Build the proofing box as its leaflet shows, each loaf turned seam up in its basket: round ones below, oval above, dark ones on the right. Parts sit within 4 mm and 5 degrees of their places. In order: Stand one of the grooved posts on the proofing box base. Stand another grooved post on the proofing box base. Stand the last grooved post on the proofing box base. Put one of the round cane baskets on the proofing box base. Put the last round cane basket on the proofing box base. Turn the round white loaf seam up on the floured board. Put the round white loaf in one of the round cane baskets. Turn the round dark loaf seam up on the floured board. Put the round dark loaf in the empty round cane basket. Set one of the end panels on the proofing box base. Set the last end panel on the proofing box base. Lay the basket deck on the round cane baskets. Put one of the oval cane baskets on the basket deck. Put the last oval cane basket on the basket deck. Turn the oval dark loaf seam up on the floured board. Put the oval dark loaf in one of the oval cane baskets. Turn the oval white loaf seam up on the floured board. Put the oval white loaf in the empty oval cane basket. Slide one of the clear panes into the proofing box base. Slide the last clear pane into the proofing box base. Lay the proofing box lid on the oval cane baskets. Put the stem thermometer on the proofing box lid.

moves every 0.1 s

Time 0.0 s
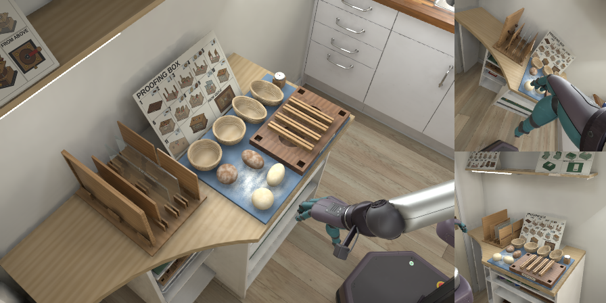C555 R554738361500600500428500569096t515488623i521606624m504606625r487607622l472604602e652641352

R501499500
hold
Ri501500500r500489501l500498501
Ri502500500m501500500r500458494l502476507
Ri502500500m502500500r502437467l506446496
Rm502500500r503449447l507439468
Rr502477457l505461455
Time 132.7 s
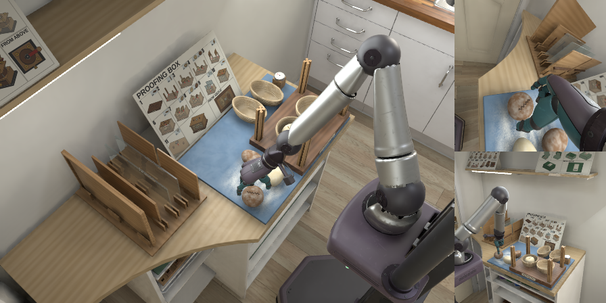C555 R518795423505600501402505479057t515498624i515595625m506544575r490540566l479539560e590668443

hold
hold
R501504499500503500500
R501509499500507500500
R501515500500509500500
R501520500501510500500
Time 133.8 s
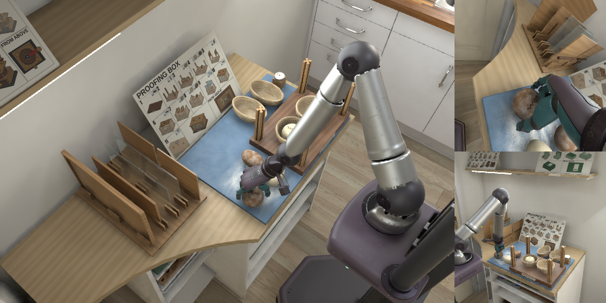C555 R518805423506600501401506492057t515498624i515595625m506544575r490540566l479539560e578673443

hold
hold
Rt500511500i500487500
hold
Rt500511500i500487500
Rt500501500i500498500
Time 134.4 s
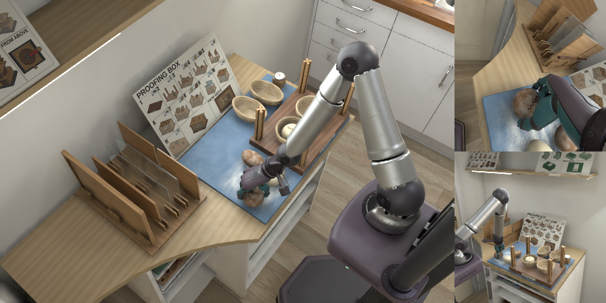C555 R518806423506600501401506492047t515503624i515588625m506544575r490540566l479539560e578673443

Rt500505500i500494500m500500498r500500499l500501499
Rt501510500i501490500m500500497r500500497l501500497
Rt501511500i501488500l501500497
Rt500513500i501486500m500500497r500500497l501500497
R501494501t500513500m501500497r500500497l501500497
R502484503500501500500m501500497
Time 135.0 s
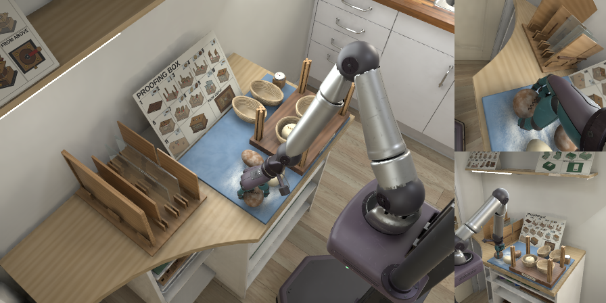C555 R518805423506600501401506492044t515505624i515585625m506544570r490540561l479539555e578673443

R506474511500503498500m500500497r500500497l500500498
R512466523499506494500
R519463535499509492500m500500497r500501497l500501498
R523462545499510491500
R527464550500510492500m500500497r500501498l500501498
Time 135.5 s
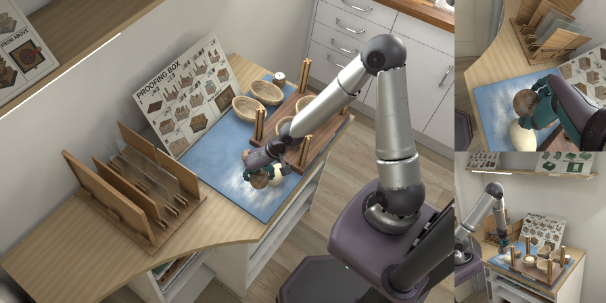C555 R524791435514599499401514501041t515507625i515583626m507544566r490541558l479540552e589662437

R529466552500510494500
R531469553500509497500
R534471554500509501500m500501498r500501499l500501499
R536475555501509504500
R538478555502509506500t501512500i500488499r500501499
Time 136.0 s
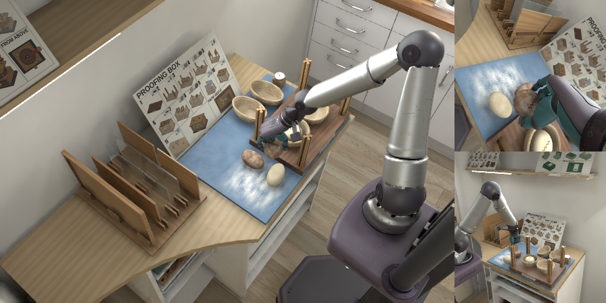C555 R537780458515599498402515515040t515508625i515582626m506545562r490542556l478541551e609658435

R540481554504510507500
R542485553504511507500r499502499
R543489553504511506500
R543496553503510505500
R543502553502509504500
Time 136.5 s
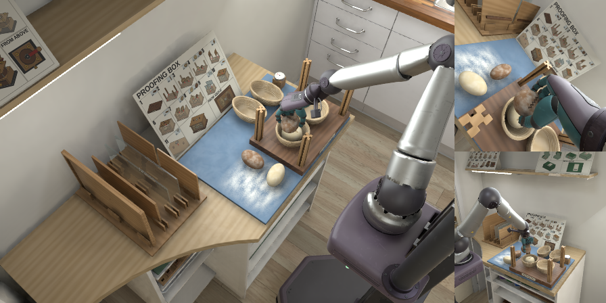C555 R553775481506600501404505529039t515510625i515582626m506545562r490543556l478541551e628662436

R544507552501507502500
R544510551500506501500
R544513551499504500500
R542516549499503500500
R539518545499503500500
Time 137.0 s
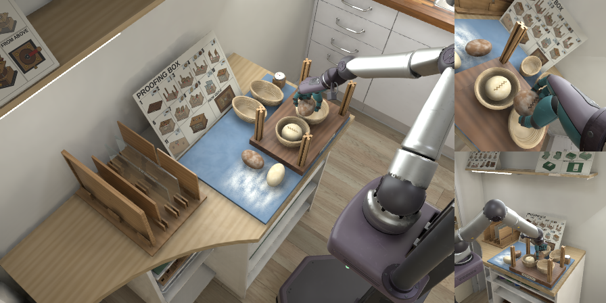C555 R570781502504600499407504536038t515510625i515581626m506545562r490543556l478541551e640673442

R531519536499503500500
R522518524499502499500
R512515513
hold
hold
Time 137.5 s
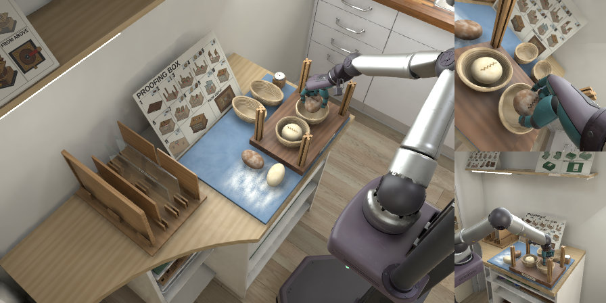C555 R577787511505600498408506538038t515510625i515581626m506545562r490543556l478541551e644682447

hold
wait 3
Rt499511499
R500498498
hold
hold
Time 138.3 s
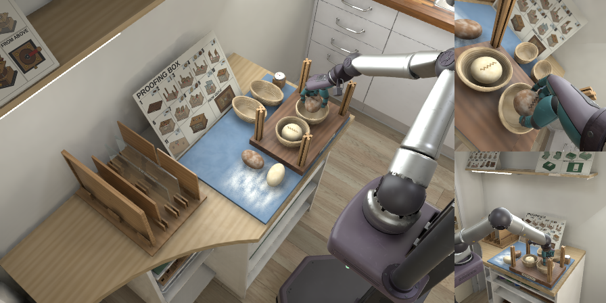C555 R577787511505600498408506538038t514510625i515581625m506545562r490543556l478541551e644682447

R499506497502499500500
R499513496504498500500
R500521496504498500500
R500523497503499500500
R500522498t502510499i502489499
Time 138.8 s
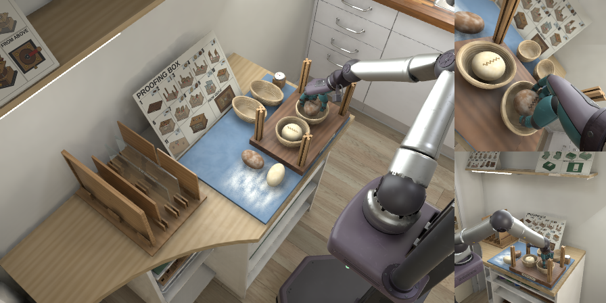C555 R577793511505600502407504536037t514510625i515581625m506545562r490543556l478541551e645685449

R500517498
R500510499
R500504498
hold
hold
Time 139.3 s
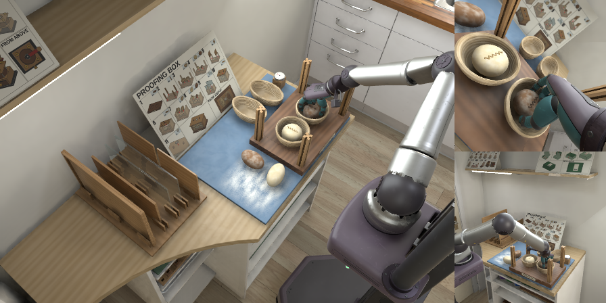C555 R577798510505600502407504536038t515510624i516581626m506545562r490543556l478541551e645688451

hold
Rt500508500i500492500
R500498499t500502500i500497500
R500497499t500499500i500501500
Rt500497500i500503500
R500497499t500495500i500505500
Rt500492500i500509500m500499505r500498504l500500503
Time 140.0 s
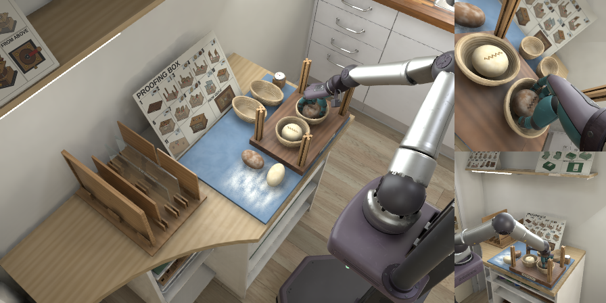C555 R576797510505600502407504536043t515507625i516585626m506545562r490543556l478541551e645688451

R500497498t500495500i499508500m500499506l500499503
R500496498t500498500i499504500m500501507r500498507l501498506
R500490498m500500508r500499507l501498507
R500482499t500505500i500495500m500499505l501499504
R500475499t501510500i501491500m500499500r500500499l500500499
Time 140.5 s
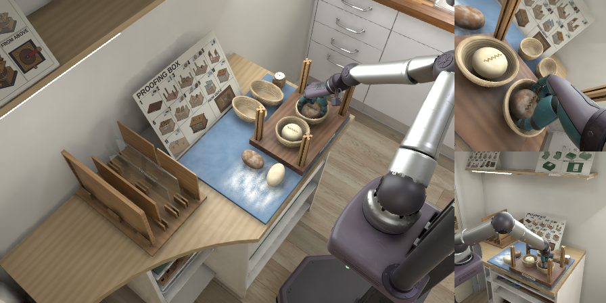C555 R576795510505600502407504536048t515503625i515590626m506544573r490541565l479539559e645686450

R500471499t501511500i501489500m500500497l501500497
R500473498t500496500i500505500m500500502r500500502l500500502
R500477498m500500503r500500502l500500502
R500485498r500500502l500500502
Ri500502499r500500501l500500501
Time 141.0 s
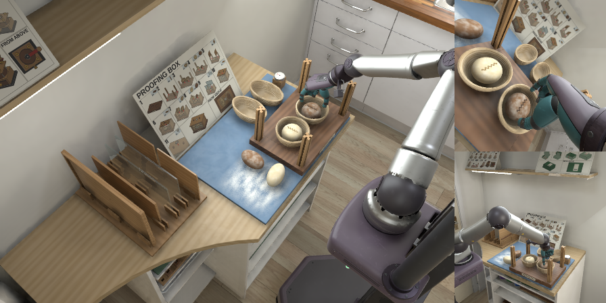C555 R576785510505600502407504536048t515504625i515590626m506543574r490541565l478539559e644680446

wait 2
Rl501500500
hold
R500499499
hold
Rt500499500i500501500m500500501
Rt500496500i502505500m499501510
Rt500491500i505510500m498513534
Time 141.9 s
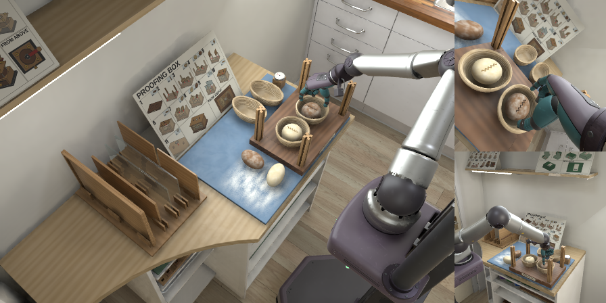C555 R576784510505600502407504536053t515500625i516594625m506543581r490540566l479539560e644680445

Rt500489499i506511499m499543547
Rt500491499i506506500m501557538
Rt500493498m502549516
Ri502501500m502521502
Ri501503499m500509499
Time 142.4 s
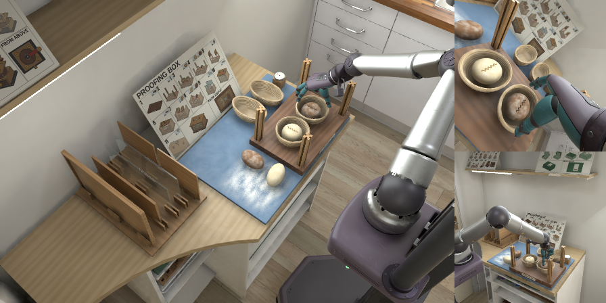C555 R576784510505600502407504536096t515488623i523602625m506602626r490540566l479539560e644680445

Rm500504500
hold
Ri500501500
hold
hold
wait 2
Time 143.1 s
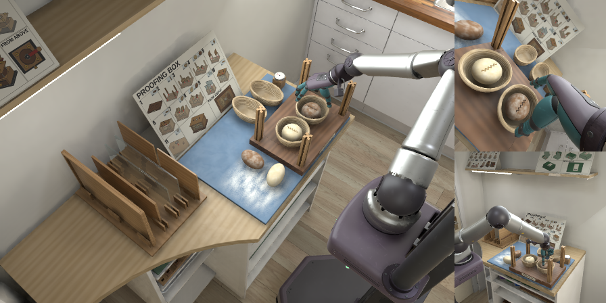C555 R576784510505600502407504536096t515487623i524606624m506606626r490540566l479539560e644680445

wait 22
R494495490501497500500t500504502i500498501m500498500
R487490480502494500500t500518502i500488501m500488500
R478484467502489500500
R470480458502486501500i500488500m500489500
R464478451503483501500t500509500i500490500m500489500
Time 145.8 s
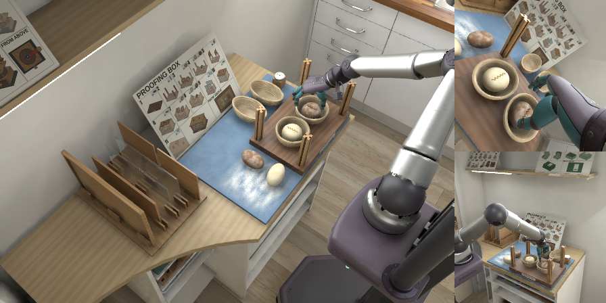C555 R571780502505600505404503527074t515505625i524593625m506594626r490540566l479539560e644676443

R459476448503482502500t500512500i500488500m500488500
R456477447504481502500t500513500i500489500m500488500
R453478448504481502500t500510500i500489500m500488500
R451480450504480502500t500509500i500488500m500488500
R449481452504480503500t500509500i500488500m500487500
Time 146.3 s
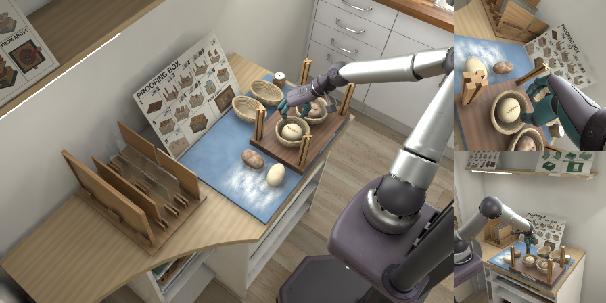C555 R553771481500599511400500501040t515520625i524575626m506575626r490540566l479539560e640670438

R446483455503481503500t500501499i500498499m500498499
R444485457503481502500t501506498i500496499m500496498r500500499l500500499
R442487460503481501500t500501500i500499500m500499500r500499500l500501500
R440489462502481501500t500505499i500495500m500495500r500500499l500500499
R438490465502482501500t500508498i500495499m500495499r500500497l500500498
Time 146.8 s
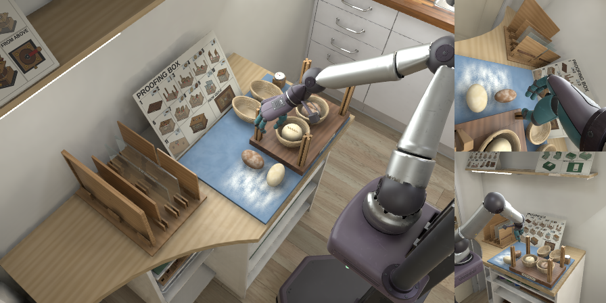C555 R530765464494599515404498473026t515526624i524567625m506568625r490540566l479539559e629668442

R436491468501482500500t500502500i500498500m500497500r500500501l500500501
R435492470501483500500m500500501r500500501l500500501
R434494471500483500500m500501501r500500502
R434495472500483500500t500501500i500499500m500499500
R434496473500483500500t500499500i500501500m500499500
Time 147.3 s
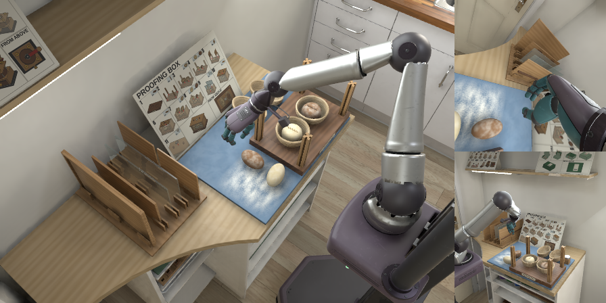C555 R503763451491599514413499450021t515529624i524565625m506566625r490540566l478539559e607672449

R434496474501484500500i500500501
R434497474501484500500i500501500m500501500
R434499474501484500500
R434500475501484501500
R437502477501485501500
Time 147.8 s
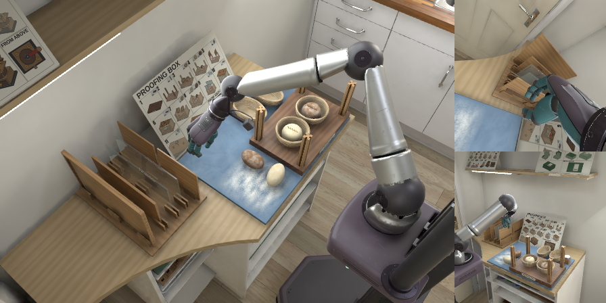C555 R475762440489599512427500432023t515528624i524566625m506566625r490540566l478539559e582681451

R443504479501486501500
R456508485500489501500i500499500
R471510490500493500500
R485508495
hold
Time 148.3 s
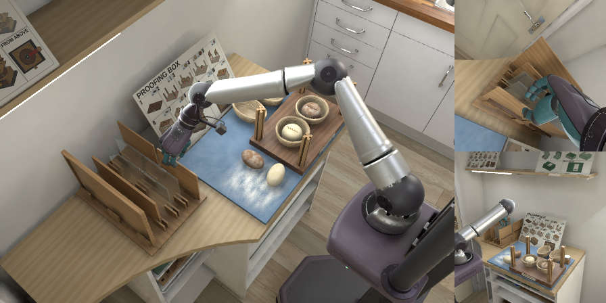C555 R457765434487599511438500422022t515528624i524565625m506566625r490540566l478539559e564692449

hold
R501500500
hold
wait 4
R503499500
R503499501
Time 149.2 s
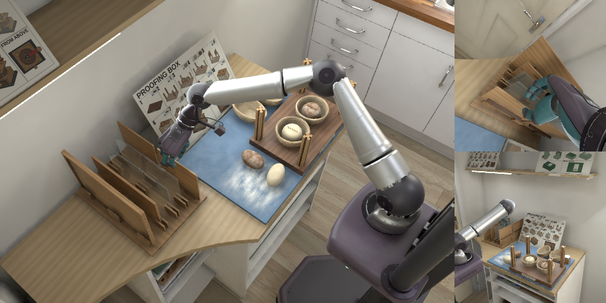C555 R457766434487599511438500422022t515528624i524565625m506566625r490540566l478539559e564693449

hold
hold
hold
R501508501500499501500
R501517503
R501523504
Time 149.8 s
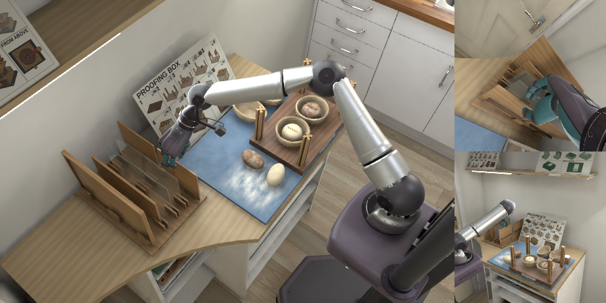C555 R457768435486599510438500421022t515528624i524565625m506566625r490540566l478539559e564694449

R500522504
R500516502500500500500
hold
hold
hold
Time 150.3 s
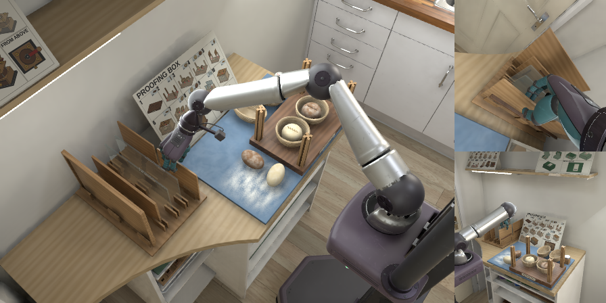C555 R457774436486598510438500421022t515528624i524565625m506566625r490540566l478539559e563697450

hold
Rt500507501i498495500m498493499
Rt501511499i498491497m498491496
Rt502513498i498491497m499491496
Rt503515497i499491497m500492496
Rt502513497i499492497m500492496
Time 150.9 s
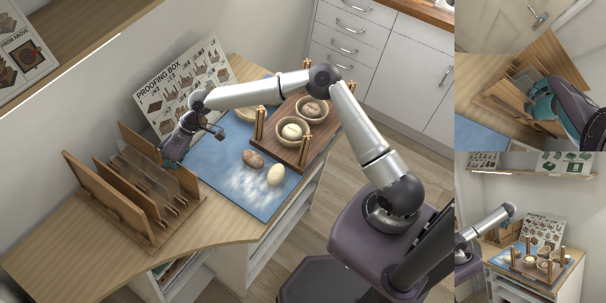C555 R457774436486598510438500421002t516539623i521556623m504556621r490540566l478539559e563698450

Rt502514496i499492497m500492496
Rt502518493i499492496
hold
R501499500
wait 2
R501488500
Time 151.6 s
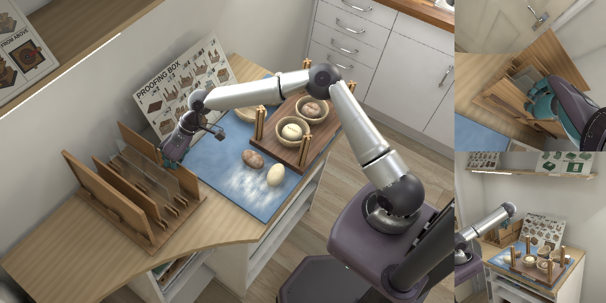C555 R457774436486599511439500421000t516541624i521556622m504555621r490540566l478539559e563698450

R501477500
R503465502500502500500
R506460506500504500500
R514458517500511499500
R523457529500519498500
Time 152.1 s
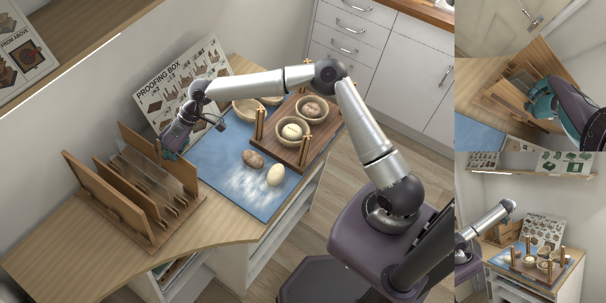C555 R457764437487599511437500423000t516541624i521556622m504555621r490540566l478539559e566690449

R530458539499525497500
R535459544499529497500
R538461545499530497500e537462488
R541462545500532497500e537462484
R544464544500533497500e535462479
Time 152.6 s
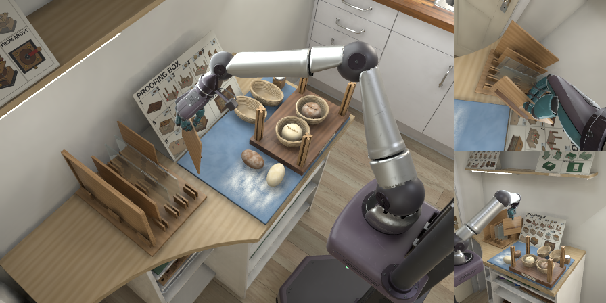C555 R471746455496599514411503455000t517541624i521556623m504554620r490540566l478539559e581674445

R546466543500534498500
R549469542500534498500
R551472540500535498500
R554474539500536497500
R556476538500537498500
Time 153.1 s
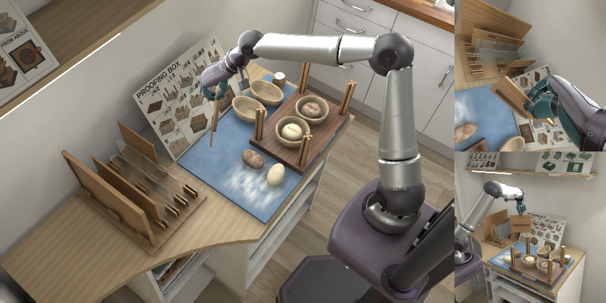C555 R491734473506599513400506502000t517541624i521556623m504554620r490540566l478539559e593659433

R557476537500537498500
R557477537500537498500
R557477537500536498500
R558477537500537499500
R558477536500537499500
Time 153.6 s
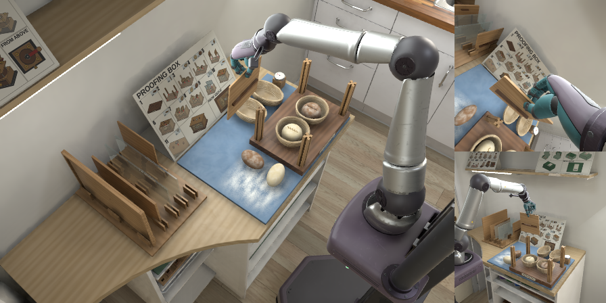C555 R514725489514599507415508552000t517541624i521556623m504554620r490540566l478539559e598650419

R559477536500537499500
R558477536501537499500
R558477536501537499500
R559479535501537499500
R561481534501536499500e500500501
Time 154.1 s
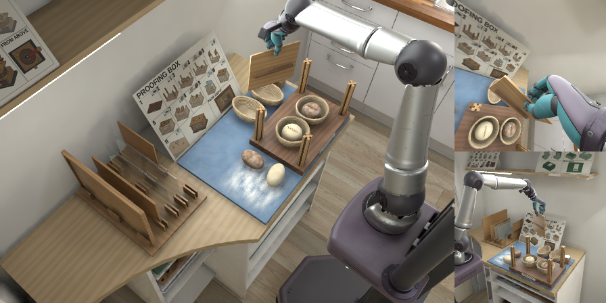C555 R537716504516599499453509588000t517541624i521556623m504554620r490540566l478539559e599647413

R562485532501536499500e500501505
R564490531501536499500e500503508
R566496529501537499500
R567501528502536499500
R567506525502535500500
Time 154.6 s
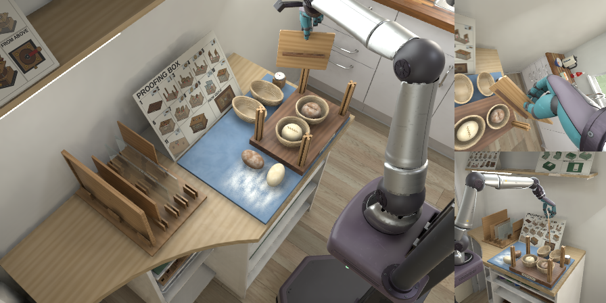C555 R563712518514599492503508600000t517541624i521556623m504554620r490540566l478539559e599648416

R567510523502533500500
R563514520502531500500
R556518517502527500500
R540520512502519500500
R525520506501512499500
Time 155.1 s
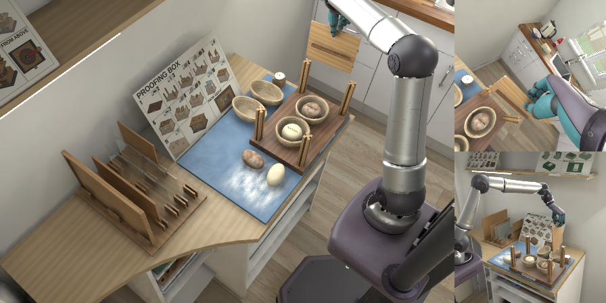C555 R587719527509599489543506590000t517541624i521556623m504554620r490540566l478539559e598651422

R512514502
hold
hold
hold
hold
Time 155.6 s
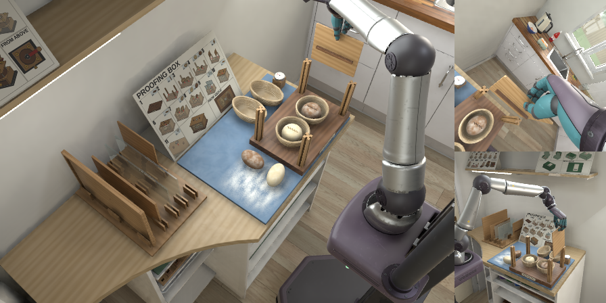C555 R589723527510599489548505588000t517541624i521556623m504554620r490540566l478539559e598652423

hold
hold
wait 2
R500499498
hold
hold
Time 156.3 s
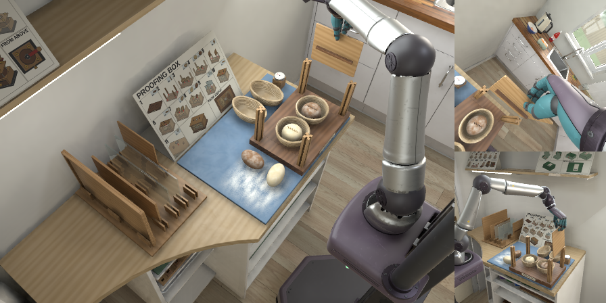C555 R589723527510599489548505588000t517541624i521556623m504554620r490540566l478539559e598652423

R500499498
hold
hold
hold
R501500499499500502500
R501501500497501503500
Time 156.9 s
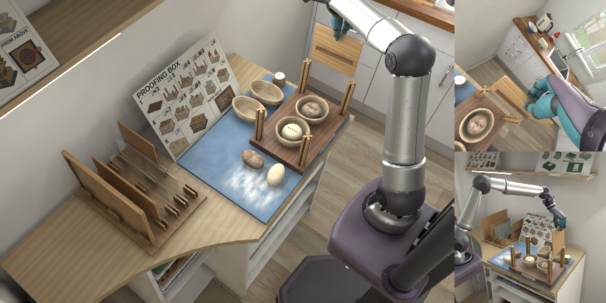C555 R589723527509599489548506588000t517541624i521556623m504554620r490540566l478539559e598652423

R501502500496502504500
R501503500496502503500
R501503500496502503500
R501504500496502503500
R501505500
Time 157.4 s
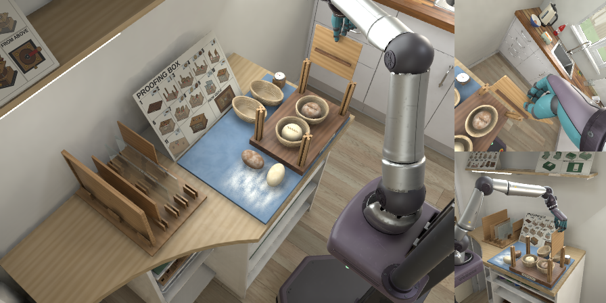C555 R589724527504598483550513586000t517541624i521556623m504554620r490540566l478539559e598653426

R501506499
R501508498
R501508498
hold
hold
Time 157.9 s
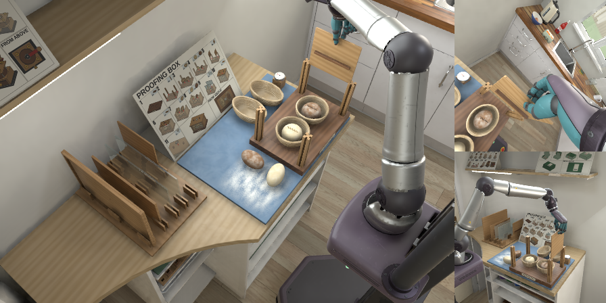C555 R589727527504598482550514585000t517541624i521556622m504554620r490540566l478539559e598654427

R500500499
hold
hold
R501506499
R501514499
R501524499
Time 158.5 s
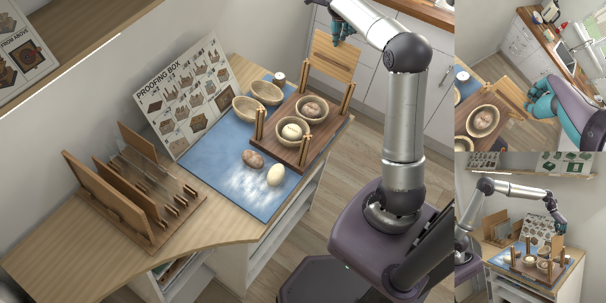C555 R589730527504598482550514585000t517541624i521556622m504554620r490540566l478539559e598654428

R501531499e501505509
R501537499
R501541499
R500543499
R500543499
